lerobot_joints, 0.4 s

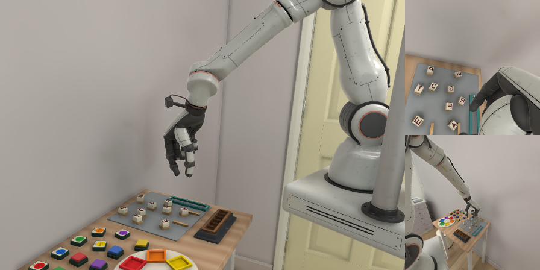R joints -37 14 119 -38 40 56, 482 281 959, -27 3 -96, 95 -15 -27, 28, tips 22 32 177, 22 100 178, 9 62 106, -14 57 94, -31 55 85. Torso joints 577. Base. Camera -256 969 1326, 67 -70 -24, -71 -70 6
{"j1.pos": -36.7, "j2.pos": 14.3, "j3.pos": 119.1, "j4.pos": -37.7, "j5.pos": 40.3, "j6.pos": 56.0, "grip.pos": 21, "thumb_x.pos": 21.7, "thumb_y.pos": 31.9, "thumb_z.pos": 176.6, "index_x.pos": 21.9, "index_y.pos": 100.1, "index_z.pos": 178.0, "middle_x.pos": 9.1, "middle_y.pos": 62.2, "middle_z.pos": 105.7, "ring_x.pos": -14.0, "ring_y.pos": 57.0, "ring_z.pos": 93.6, "little_x.pos": -30.6, "little_y.pos": 55.5, "little_z.pos": 84.7, "t1.pos": 577.5, "forward.pos": 0.0, "left.pos": 0.0, "turn_left.pos": 0.0}

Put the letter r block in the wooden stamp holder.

{"j1.pos": -27.5, "j2.pos": 19.3, "j3.pos": 120.9, "j4.pos": -10.7, "j5.pos": 16.1, "j6.pos": 31.4, "grip.pos": 18, "thumb_x.pos": 21.6, "thumb_y.pos": 35.6, "thumb_z.pos": 176.3, "index_x.pos": 21.8, "index_y.pos": 98.0, "index_z.pos": 177.5, "middle_x.pos": 9.0, "middle_y.pos": 62.2, "middle_z.pos": 105.0, "ring_x.pos": -13.9, "ring_y.pos": 56.9, "ring_z.pos": 93.6, "little_x.pos": -30.0, "little_y.pos": 55.5, "little_z.pos": 84.2, "t1.pos": 577.5, "forward.pos": 0.0, "left.pos": 0.1, "turn_left.pos": 0.0}
